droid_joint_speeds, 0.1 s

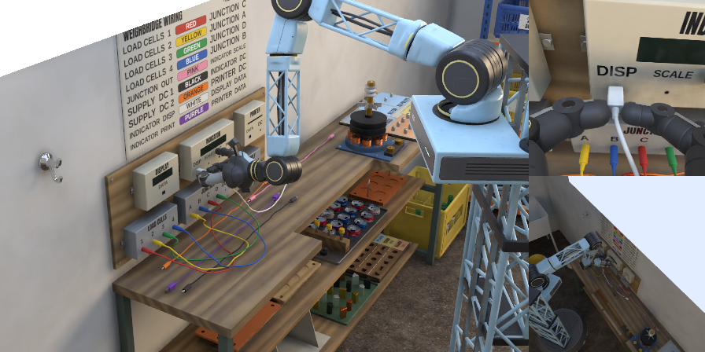R joints 35 73 18 118 7 -85 73, 729 -268 1022, 82 -50 -29, -52 -86 1, 9, tips 0 -18 158, 30 94 177, 0 14 160, -30 94 177. Torso joints 796. Base. Camera 536 1766 2041, 1 -89 -45, -100 -1 1

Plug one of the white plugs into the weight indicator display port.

[0.00, 0.00, 0.00, 0.04, 0.00, -0.05, 0.01, 0.94, 0.000, 0.000, 0.000, 0.000, 0.000, 0.000, 0.000, 0.000, 0.000, 0.000, 0.000, 0.000, 0.000, 0.000, 0.000, 0.00]
